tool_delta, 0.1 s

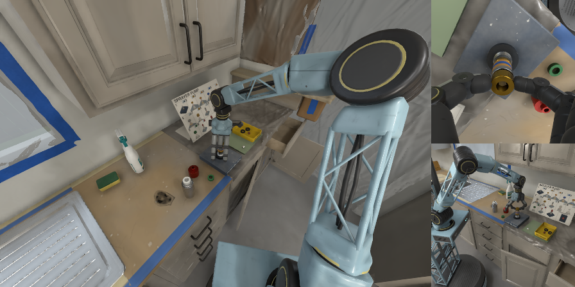R 31 595 609, 0 100 0, -12 0 -99, 26, tips 0 -27 158, 30 107 170, 0 23 160, -30 108 170. Base. Head 10 44. Camera 1640, 0 70 72, 100 0 0

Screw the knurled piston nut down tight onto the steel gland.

R499499500500500550485t500507497i500492505m500487495r500495503 B500500500
